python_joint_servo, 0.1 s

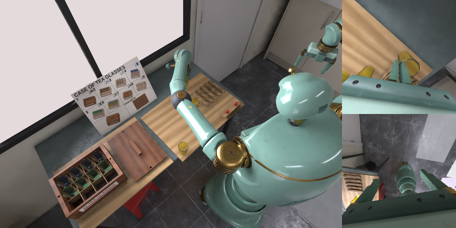R joints 142 78 -99 122 -123 146 -143, 341 -361 317, 1 0 -100, -74 -67 -1, 110. L joints 98 17 -93 46 124 -101 110, 658 179 119, 5 -4 -100, 76 -65 7, 5. Torso joints 303. Base. Camera -94 494 1066, 50 -14 -85, -35 -94 -5
right.servo_j([2.471, 1.356, -1.731, 2.125, -2.146, 2.556, -2.490])
right.gripper.move(0.110)
left.servo_j([1.715, 0.293, -1.620, 0.807, 2.158, -1.762, 1.918])
left.gripper.move(0.005)
torso.move(0.303)
base.move(0.000, 0.000, 0.000)

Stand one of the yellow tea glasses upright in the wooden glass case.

right.servo_j([2.471, 1.356, -1.730, 2.126, -2.145, 2.556, -2.488])
left.servo_j([1.796, 0.321, -1.600, 0.843, 2.240, -1.879, 1.984])
left.gripper.move(0.000)
